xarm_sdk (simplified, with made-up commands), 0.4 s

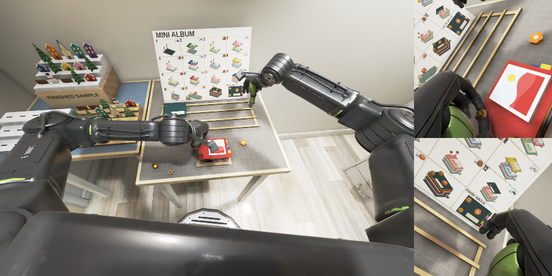R 615 -129 94, -1 0 -100, 98 18 -1, 74, tips 15 2 125, 24 91 126, 6 91 125, -10 40 66, -21 39 60. L 399 56 42, 0 0 -100, -93 36 0, 3, tips 18 -34 106, 18 -58 108, 6 -45 63, -10 -43 56, -22 -41 51. Base. Head 5 57. Camera 93 6 547, 55 5 -84, 9 -100 0
right.set_servo_cartesian([615.5, -129.3, 93.6, -179.6, 0.2, 100.1])
right.set_gripper_position(654)
right.move_thumb(15.1, 2.4, 124.7)
right.move_index(23.6, 91.2, 125.7)
right.move_middle(6.0, 91.3, 125.2)
right.move_ring(-9.7, 40.3, 66.2)
right.move_little(-21.2, 39.2, 59.8)
left.set_servo_cartesian([398.9, 56.5, 42.0, 179.8, 0.1, -111.3])
left.set_gripper_position(28)
left.move_thumb(17.7, -33.8, 106.1)
left.move_index(18.5, -58.4, 107.8)
left.move_middle(6.4, -45.4, 62.6)
left.move_ring(-9.8, -42.6, 55.9)
left.move_little(-21.7, -41.5, 51.1)
base.move(0.0, 0.0, 0.0)
head.move(4.9, 56.6)

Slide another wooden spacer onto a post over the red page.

right.set_servo_cartesian([615.6, -129.2, 93.6, -179.6, 0.2, 100.1])
right.set_gripper_position(655)
right.move_thumb(15.2, 3.1, 124.7)
right.move_index(23.6, 90.8, 125.7)
right.move_middle(6.0, 90.8, 125.3)
right.move_ring(-9.8, 40.8, 65.6)
right.move_little(-21.8, 39.1, 59.3)
left.set_servo_cartesian([398.8, 56.4, 42.4, 179.8, 0.0, -111.3])
left.set_gripper_position(83)
left.move_thumb(17.7, -29.8, 106.1)
left.move_index(18.2, -63.1, 108.0)
left.move_middle(6.4, -45.5, 62.7)
left.move_ring(-9.9, -41.3, 56.1)
left.move_little(-21.0, -40.6, 51.7)
base.move(0.2, 0.1, 0.0)
